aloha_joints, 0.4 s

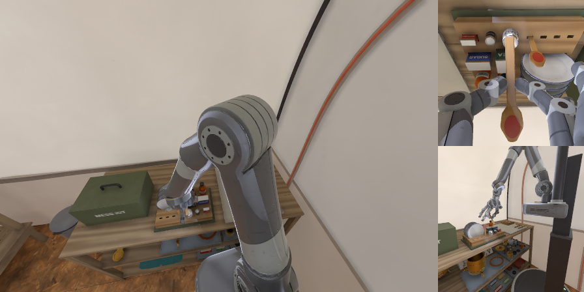R joints -16 17 19 138 -77 23 14, 458 196 235, 39 -1 -92, 15 99 5, 9, tips 0 -17 176, 30 95 177, 0 15 178, -30 94 176. Torso joints 840. Base. Camera 22 134 959, 74 -21 -64, -27 -96 0
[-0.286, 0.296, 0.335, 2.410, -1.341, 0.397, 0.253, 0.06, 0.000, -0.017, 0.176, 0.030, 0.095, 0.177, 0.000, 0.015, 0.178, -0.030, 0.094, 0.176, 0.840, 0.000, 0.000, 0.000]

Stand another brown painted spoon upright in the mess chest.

[-0.602, 0.402, 0.321, 2.303, -1.687, 0.704, 0.631, 0.00, 0.000, -0.009, 0.172, 0.030, 0.096, 0.176, 0.000, 0.001, 0.172, -0.030, 0.094, 0.176, 0.840, 0.000, 0.000, 0.000]
